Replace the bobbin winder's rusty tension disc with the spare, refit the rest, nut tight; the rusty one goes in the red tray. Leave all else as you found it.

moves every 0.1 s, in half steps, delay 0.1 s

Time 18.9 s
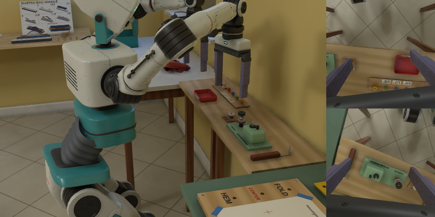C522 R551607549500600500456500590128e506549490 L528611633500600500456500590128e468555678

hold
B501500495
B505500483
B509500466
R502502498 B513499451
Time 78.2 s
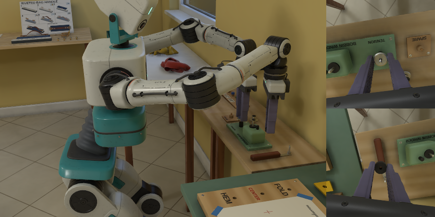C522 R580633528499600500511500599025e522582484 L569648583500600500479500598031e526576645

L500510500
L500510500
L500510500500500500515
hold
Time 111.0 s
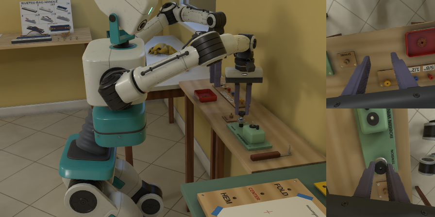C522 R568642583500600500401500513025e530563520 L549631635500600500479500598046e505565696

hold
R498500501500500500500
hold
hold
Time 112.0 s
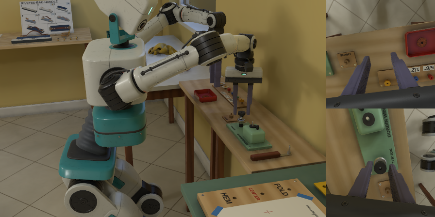C522 R568642584500600500401500515036e530563520 L549631635500600500479500598046e505565696

R500500500500428500500
R500500500500404500500
R500500500500390500500
R502500499502384499500
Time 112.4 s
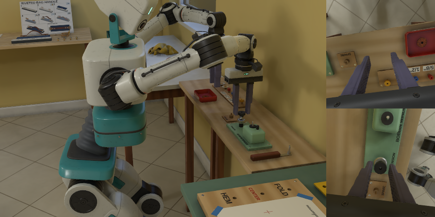C522 R568642584500600500414500450036e531567519 L549631635500600500479500598046e505565696

R502502499500382500500
R500500500500382500500
R498500501500382500500e505514497
R500500500500382500500
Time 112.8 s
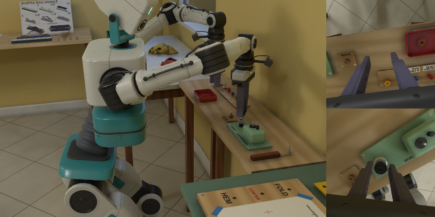C522 R568642584500600500485500401036e533572518 L549631635500600500479500598046e505565696

R500500500500382500500
R502500499502382499500
R500500500501382502500
R500500500500384500500
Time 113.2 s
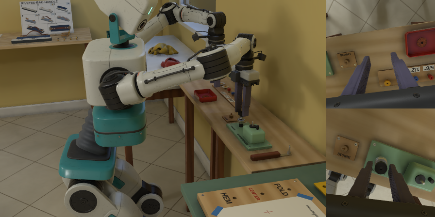C522 R568642583500600500559500420036e534576517 L549631635500600500479500598046e505565696

R500502500500384500500e502508499
R500500500502382499500
R500500500501382502500
R500500500500382500500
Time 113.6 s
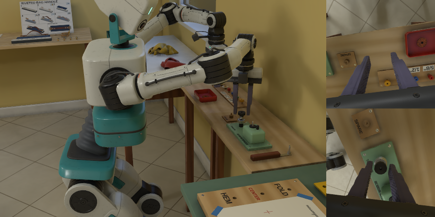C522 R568642584500600500600500496036e535578516 L549631635500600500479500598046e505565696

R500500500500382500500
R500500500500382500500
R500502500500382500500
R500500500500382500500
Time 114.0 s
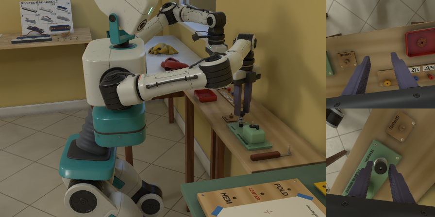C522 R568642584500600500566500575036e535581516 L549631635500600500479500598046e505565696

R500500500500382500500
R500500500500382500500e501502502
R500500500500386500500
R500498500500398500500
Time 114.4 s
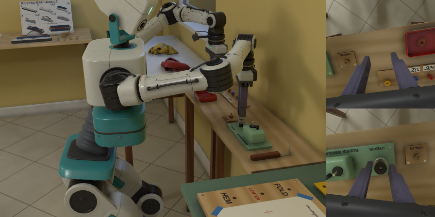C522 R568642584500600500473500596036e536583516 L549631635500600500479500598046e505565696

R500500500500414500464
R500500500500444500500
hold
R500500500500524500500
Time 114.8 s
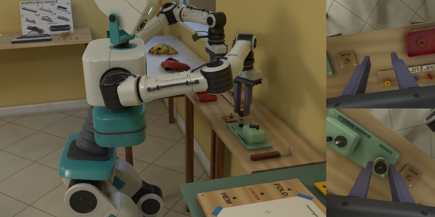C522 R568642584500600500435500576025e536584516 L549631635500600500479500598046e505565696

R500500500500564500500
R500500500500594500500
R500500500500608500500
R500500500500612500500
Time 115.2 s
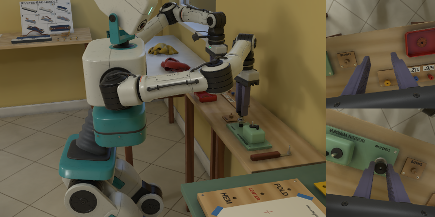C522 R568642584500600500493500600025e536583516 L549631635500600500479500598046e505565696

R500500500500614500500e497486499
R500500500498616501500
R500500500498616501500
R500500500500614500500
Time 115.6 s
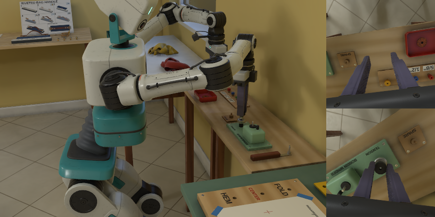C522 R568642584500600500564500577025e535581516 L549631635500600500479500598046e505565696

R500500500500614500500
R500500500498616501500e495480503
R500500500498612501500
R500500500500600500500
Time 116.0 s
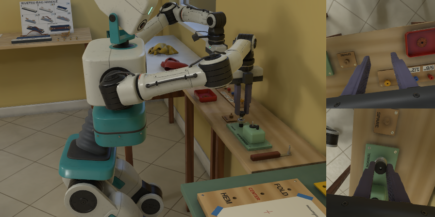C522 R568642584500600500600500491025e534577517 L549631635500600500479500598046e505565696

R500500500500582500500
R500500500500548500500
hold
hold
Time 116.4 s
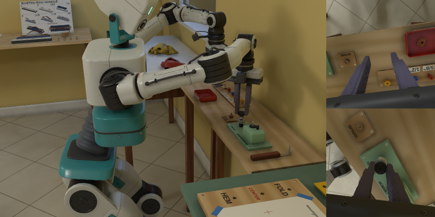C522 R568642584500600500589500454025e534576517 L549631635500600500479500598046e505565696

hold
R500500500500520500500
R500500500500540500500
R500500500500546500500
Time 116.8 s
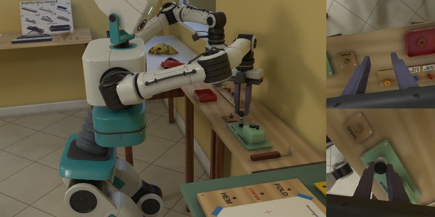C522 R568642584500600500581500441025e534576517 L549631635500600500479500598046e505565696

R500500500500544500500
R500500500500544500500
R500500500500546500500
R500500500500546500500
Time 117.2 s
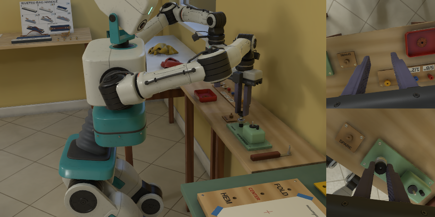C522 R568642584500600500560500420025e534575517 L549631635500600500479500598046e505565696

R500500500500546500500
R500500500500544500500
R498500501500544500500
R500500500500546500500
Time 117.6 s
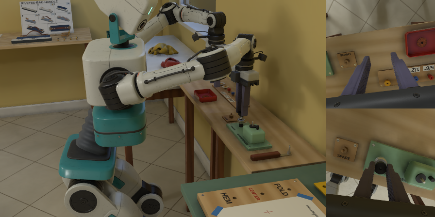C522 R568642584500600500529500404025e533574517 L549631635500600500479500598046e505565696

R500500500500546500500e497490504
R500500500500546500500
R498500501500548500500
R500500500500548500500
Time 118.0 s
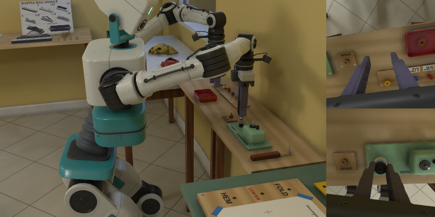C522 R568642584500600500491500400025e533572517 L549631635500600500479500598046e505565696

R500500500501546502500
R500500500501536502500
R500500500498524501500
R500500500500490500500
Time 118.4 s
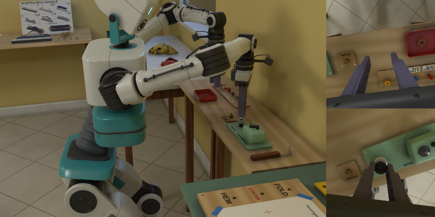C522 R568642584499600500467500406025e533571517 L549631635500600500479500598046e505565696

hold
hold
hold
hold
R500500500500520500500
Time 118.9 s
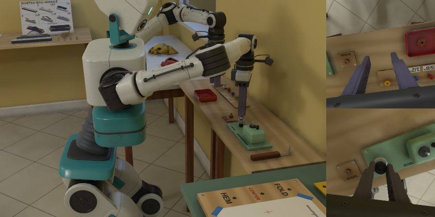C522 R568642584499600501473500404025e533572517 L549631635500600500479500598046e505565696

R500500500500540500500
R500500500500534500500
hold
hold
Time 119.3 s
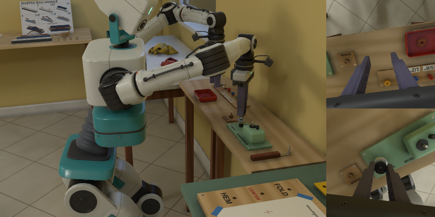C522 R568642584499600501456500410025e533571517 L549631635500600500479500598046e505565696

R502500499500504500519
hold
hold
hold
R500500500
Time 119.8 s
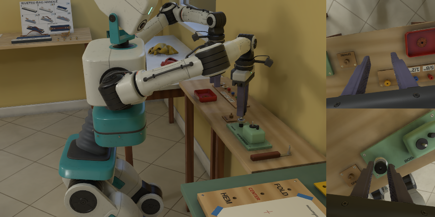C522 R568642583500600501455500411044e532571517 L549631635500600500479500598046e505565696

hold
R498498501
R500486500
R502470499499500498500
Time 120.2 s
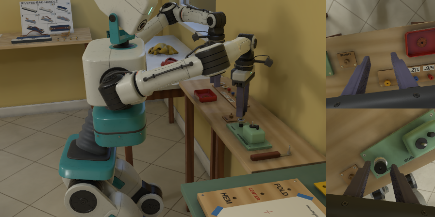C522 R568641583500600501455500411044e532571517 L549631635500600500479500598046e505565696

R502450492
R504436482500500500540
R508440457500500500540
R514452431500500500540
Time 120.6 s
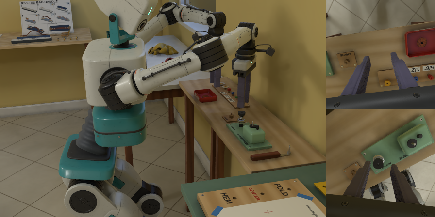C522 R569629579501600500454500411044e530566514 L549631635500600500479500598046e505565696

R519460414498500501540
R521462409498500501540
R520466412500500500540
R517472422500500500540
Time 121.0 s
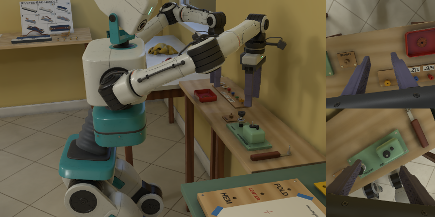C522 R574620557500600501454501411109e525565502 L549631635500600500479500598046e505565696

R512480443498500501529
R509486463
R506494481
hold
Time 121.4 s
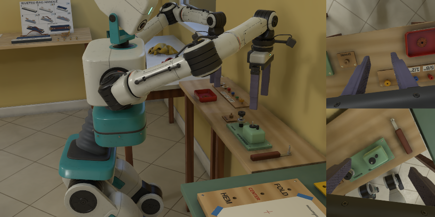C522 R576617550500600500455500411128e524565498 L549631635500600500479500598046e505565696

hold
hold
hold
hold
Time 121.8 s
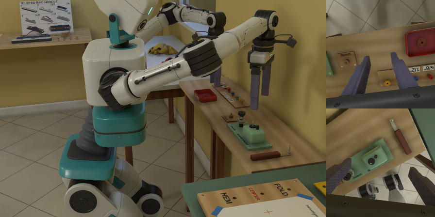C522 R576617550500600500455500411128e524565499 L549631635500600500479500598046e505565696

hold
hold
hold
hold
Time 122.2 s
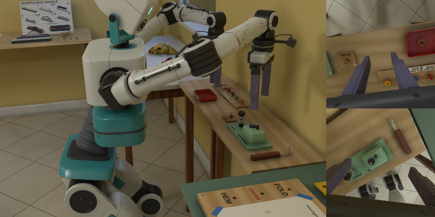C522 R576618550500600500455500411128e524565499 L549631635500600500479500598046e505565696

hold
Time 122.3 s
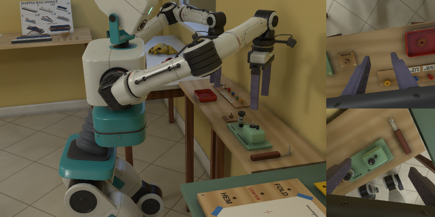C522 R576618550500600500455500411128e524565499 L549631635500600500479500598046e505565696

hold
hold
hold
hold
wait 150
done
